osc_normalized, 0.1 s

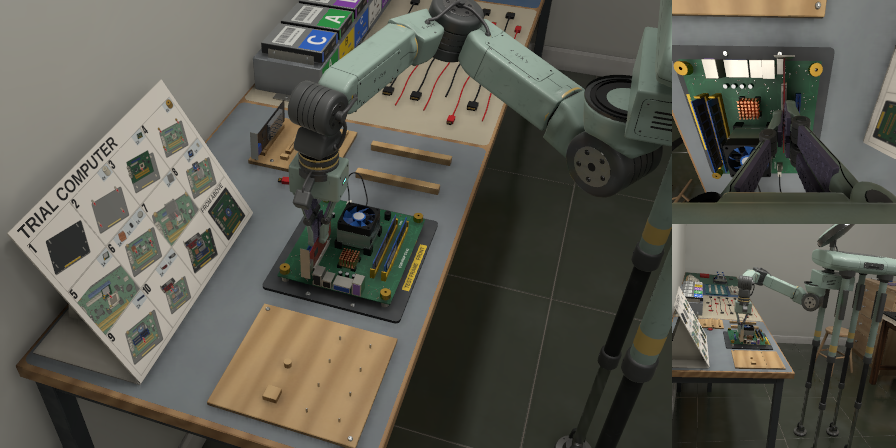R 660 180 72, 1 0 -100, 100 0 1, 0. Base. Camera 302 1089 936, 26 -71 -65, -94 -33 -1

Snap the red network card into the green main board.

[-0.003, -0.005, 0.027, 0.000, 0.000, 0.000, 1.00, 0.000, 0.000, 0.000]
